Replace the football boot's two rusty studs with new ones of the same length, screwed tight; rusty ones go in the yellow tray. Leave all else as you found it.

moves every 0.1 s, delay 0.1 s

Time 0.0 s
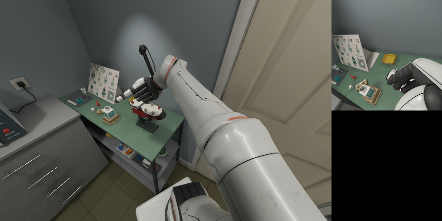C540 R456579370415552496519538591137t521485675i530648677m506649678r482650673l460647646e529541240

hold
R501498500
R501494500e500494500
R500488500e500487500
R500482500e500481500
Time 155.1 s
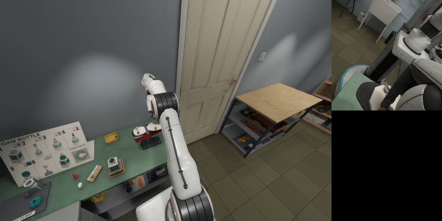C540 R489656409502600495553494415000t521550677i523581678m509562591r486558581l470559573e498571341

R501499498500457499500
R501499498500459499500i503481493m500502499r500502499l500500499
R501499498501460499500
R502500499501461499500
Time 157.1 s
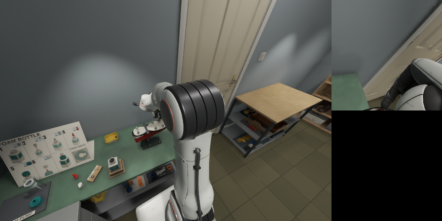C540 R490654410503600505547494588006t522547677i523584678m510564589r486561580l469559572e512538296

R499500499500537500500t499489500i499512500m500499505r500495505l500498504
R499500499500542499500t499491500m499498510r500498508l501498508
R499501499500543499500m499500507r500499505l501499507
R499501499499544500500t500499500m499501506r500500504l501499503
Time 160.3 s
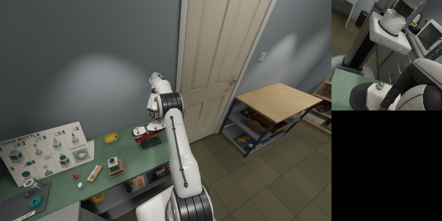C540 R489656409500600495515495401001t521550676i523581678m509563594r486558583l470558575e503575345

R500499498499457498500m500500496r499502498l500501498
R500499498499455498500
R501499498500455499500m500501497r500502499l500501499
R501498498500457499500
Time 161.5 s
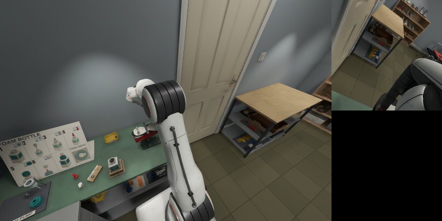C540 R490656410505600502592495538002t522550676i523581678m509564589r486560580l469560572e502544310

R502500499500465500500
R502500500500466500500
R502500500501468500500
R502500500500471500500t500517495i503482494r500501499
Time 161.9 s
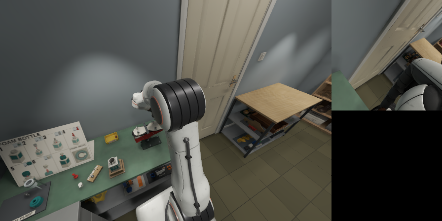C540 R490656410504600504562495579002t522550676i523580678m509564589r486560580l469560572e510539298

R501499500500481500500t500508498i501492498
R501499500501492500500t500499500i500501500r500499500
R501497499r500499500
R501495499501500501500t500499500i500502500
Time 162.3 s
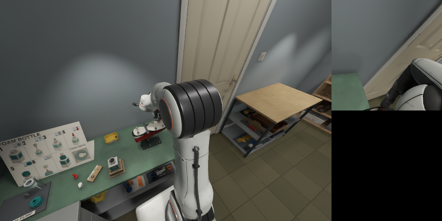C540 R490656410503600504542495591004t522548677i523582679m509564589r486560580l469560572e513537295

R501494499501510501500t500499500i500502500
R501496499501523500500t500497500i499504500
R499499500501533499500t500491500i499510500m500498507r500498506l501498505
R499500500500539499500t500490500i499512500m500499506r500498505l500498504
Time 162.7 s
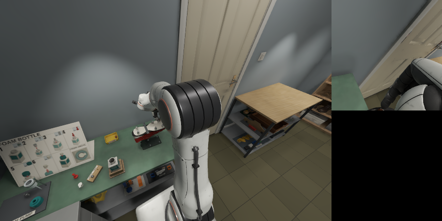C540 R490654410503600505561494579008t522545677i522585678m509564589r486560580l469560573e509539299

R499501499499543500500t499493500m500499510r500498510l501497507
R499501499499544500500l500500505
R499501499499545499500m499501505r500500506l500501504
R499501499499545499500m499500503r500500503l500500502
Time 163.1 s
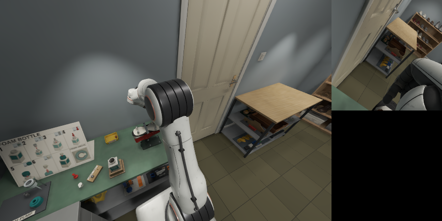C540 R490654410505600503596494528021t521537677i522596679m509562600r486557591l469557581e499548315

R500501499499546500500m500500503r500500502l500499502
R500501499499547500500m500500503
R500501499499548500500m500500503l501499501
R500501500499549501500l501499501
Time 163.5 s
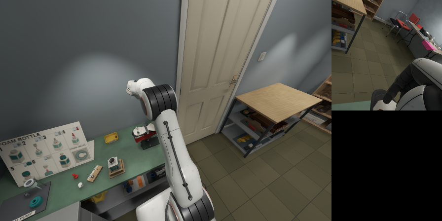C540 R489654409506600499592494460022t521536677i522597679m509562603r486557593l469557583e495562332

R500501500499550501500m500500502l501499501
R500501499500550502500t500502500i500497500l501500501
R501502499500549502500t500505500i500493500
R501502500500547502500t500505500l500500501
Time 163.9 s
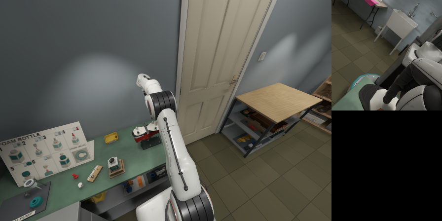C540 R489654409503600496541495409020t521537677i522595679m509562605r486557593l470556584e501574344

R501502500499543501500t500505500i500493499
R501502500499540501500t500504500i501493500
R501503499500534502500t500504500i501494500
R500502499500529502500t500505500i501494500
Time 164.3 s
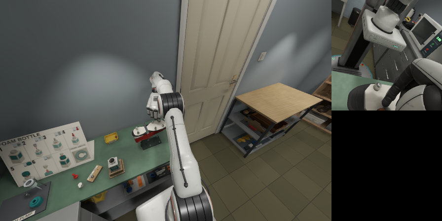C540 R489656409500600494480494402009t522544677i523586679m509562606r486557593l470556585e510574347

R500500499500520502500t500505500i500493500
R500499500t500505500i500494500
R500499499501502501500t500501500i500497499
Rt501508497i502490496m500500498r500500499l500500498
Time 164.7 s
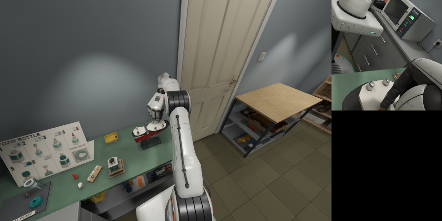C540 R489656409498600494458493410003t522548677i522582680m509562606r486557593l470556585e513572346

Rt501515495i503483494m500499495r500500496l501500496
R500499500t502520493i504479492l501501496
R500499499500494500500t501519494m500500495r499500496l501501496
R500499499500486500500t501519494i503479492m500500495r499500496l501501496
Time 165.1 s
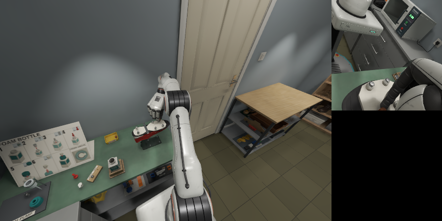C540 R489656409497600494458494409000t522549676i524580679m509561601r486557590l470556581e512572346

R500499499500479500500m500500496r500500496
R500499499500475500500t502519494m500500496r500501496l500501497
R500499499501472500500m500500496r500501496l500501497
R499499499501468499500
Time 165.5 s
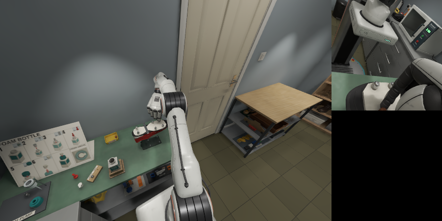C540 R489656409498600494489494401000t521549676i523580678m509562595r486558584l470558576e507575347

R499499499500464499500m500500496r500501497l500501497
R500499499500460499500
R500499498500457499500m500501497r499502498l500501498
R500499498500455498500
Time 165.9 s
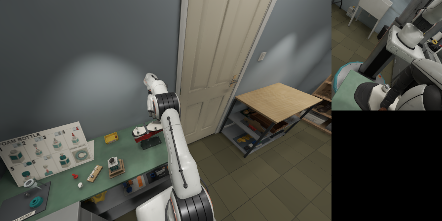C540 R489656409501600495543495410000t521549676i523580678m509562591r486559581l469559573e499572342

R500499499500455498500t503519494m500502498r499502499
R500498498500456499500
R501498498500458499500
R501499499500460499500
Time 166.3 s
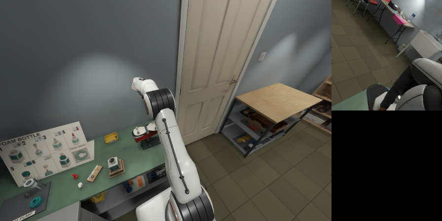C540 R490656409505600497589494455002t522549676i523580678m509564589r485560580l469559572e495560330

R501499499501461499500
R501499499501462500500
R501500499500462500500
R501500499500462499500
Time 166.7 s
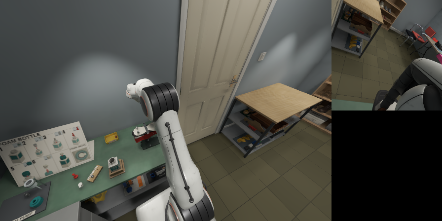C540 R490656410505600500599495511002t523549676i523580678m509564589r485560580l469559572e499549316

R501500499501463499500
R501500499501465500500
R502500499501465500500
R502500499501466500500
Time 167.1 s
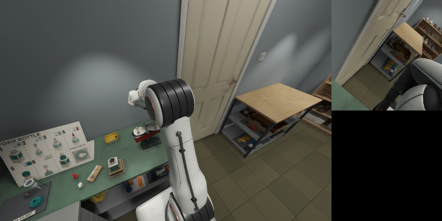C540 R490656410505600503579494561002t523549676i523580678m509564589r485560580l469559572e506541303

R501500500500468500500
R501500500498472500500t500519494r500501499
R501500500498475500500
R501500501498477500500t500518494
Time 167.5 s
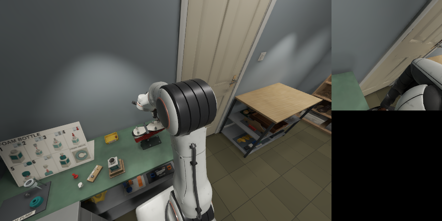C540 R489656410504600503543496590002t522549676i523580678m509564589r486561580l469559572e513538296

R502499500498484501500t500509498i501490497
R502498500499493501500t501500500i500501500r500499500
R501497500t501499500i500501500
R501494500499501500500t501499500i500502500
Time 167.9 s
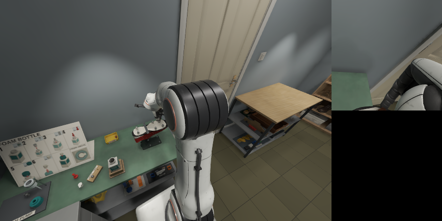C540 R490656410503600501525498597004t522548677i523582679m509564589r486560580l469559572e515537294

R501494500500506500500t500499500i500502500
R501496499503513500500t500497500i500503500
R500499498504520500500t499491500i498510500m500501504r500499502l500499502
R500500498504526500500t499489500i499513500m500498509r500498509l501497508
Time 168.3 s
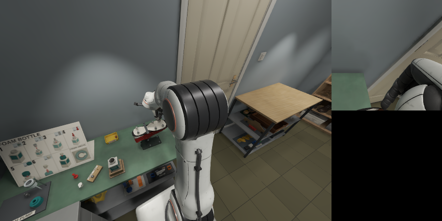C540 R490654410503600503537497593008t523545677i523584679m509564589r486560580l469559572e513537294

R500500498503532500500t499493500m500495509r500500507l501498505
R500499499501536499500m499498508r500499504l502497505
R500500500500539499500m499502505r500500503l501498504
R499500500499541499500m500502505
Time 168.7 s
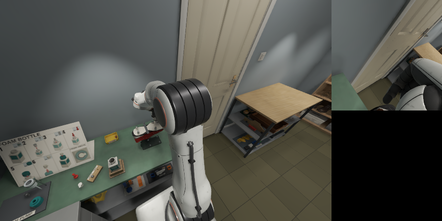C540 R490654410504600505576494564022t521536677i522597679m509561600r486558588l470555580e506541304

R499501499499541499500r500500503l500500503
R500501499499541499500r500500503
R500501499499542500500m500499502l500501502
R500500499499543500500r500499502
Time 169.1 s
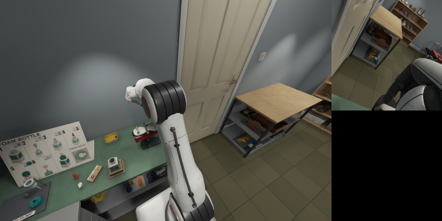C540 R490654409506600502599494508022t521536677i522597679m509562604r486558592l470555583e497551320

R500500500499544500500
R500501500499545501500r500499501
R501501500499546501500
R501501500499547501500t500501500i500497499
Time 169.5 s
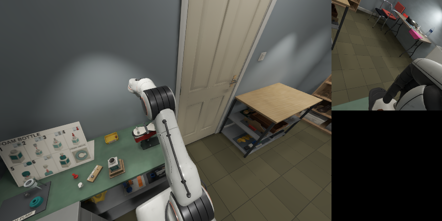C540 R489654409506600498584494446022t521536677i522597679m509561606r486557594l469555584e496565335

R500502500500548501500t500506500i500493499
R500503500501546502500
R501503499500546502500t500505500
R501502500499545502500t500505500i500496500
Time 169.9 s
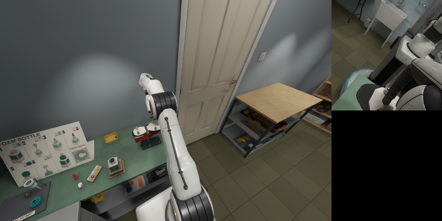C540 R489655409503600496530495405014t522541677i522591678m509561606r486557594l469555584e502575345

R501502500499539501500
R501502500499530501500t500505500i500496500
R500501499500519502500t499505500i500496500
R500500500501509502500t499505500i500496500
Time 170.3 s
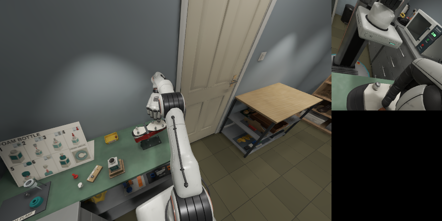C540 R489656409500600493478493403006t522547677i522587678m509561606r486557594l469555584e509575347

Rt500500499i500496500
R500499499t500499499i500496500
Ri500498500
R501499499500494500500t500509498i501494498m500500498r500500499l501500499
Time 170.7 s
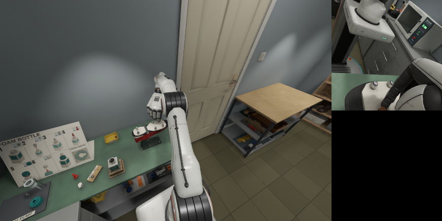C540 R489656409499600494474494404004t521547676i522583678m509561606r486557594l469555584e510574347

R501499499500485500500t501517496i502487495m500500495r500500496l501501496
R500499498500476500500t502521494i503481493
R500499498501469500500m500500495r500500496l501501496
R500500498500463500500m500500495r500500496l501501497
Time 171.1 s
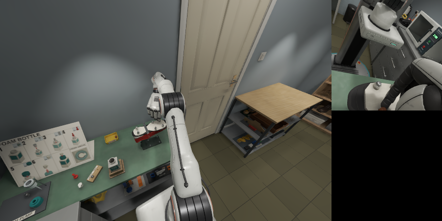C540 R489656409499600494500494400000t521550676i523582678m509562601r486557590l470556581e505575346

R500499498499458499500r500500496l501501497
R500499498499455498500m500500496r500501496l500501497
R501499497500453498500m500500496r500501496l500500497
R501499497500454499500m500500496r500501496l500501497
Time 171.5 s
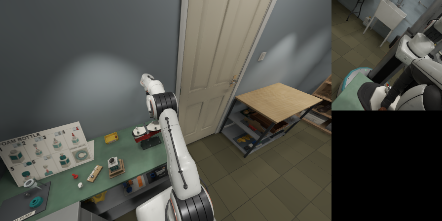C540 R489656409503600495559494420000t521550676i523581678m509562595r486558585l470558576e497569340

R501499498500455499500m500500496r499501496l500501497
R502499498501458499500
R502499498501459499500m500501497r499502498l500501498
R502499499501459500500
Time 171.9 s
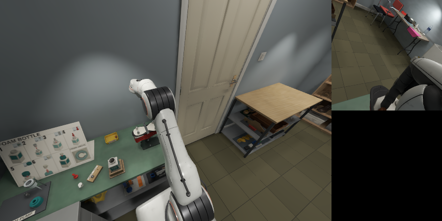C540 R490656409506600498598494480000t521550676i523581678m510563591r486559580l469559573e496556326

R502499499500460500500
R502500499501461500500m500501499r500502499
R502500499501462500500
R502500499501462500500
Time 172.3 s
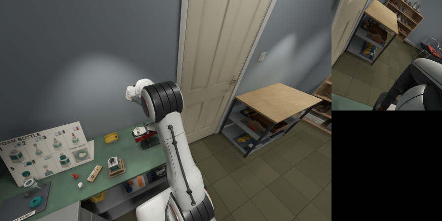C540 R490656409506600501595494531001t521550676i523581678m510564589r486561579l469560572e501545311

R502500499501463500500
R503500499501464500500
R503500500501465501500
R502500500499468501500
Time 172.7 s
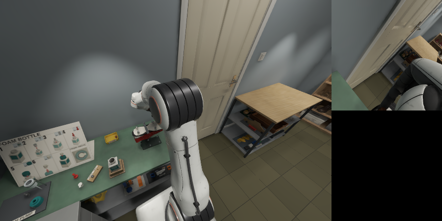C540 R490656410505600504564494577001t521550676i523581678m510564589r486561579l469559572e510539299

R502500501497472501500
R502500501497474501500
R502500500498475501500t503520493i503484494
R502500500499477502500
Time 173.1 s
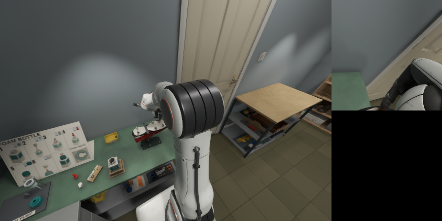C540 R490656410504600501527498596001t521550676i523581678m510564589r486561579l469559572e515537294

R501500500499481502500
R501500500499485502500
R501500500500488502500
R501500500500489502500
